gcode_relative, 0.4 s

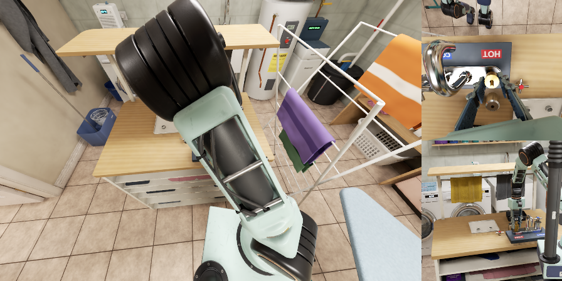R 426 254 87, 0 0 -100, -47 88 0, 34. Camera -7 146 645, 60 9 -80, 15 -99 0

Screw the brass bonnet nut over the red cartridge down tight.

G91 G1 X0.0 Y0.0 Z0.0 A0.0 B0.0 C-1.2 S49.5
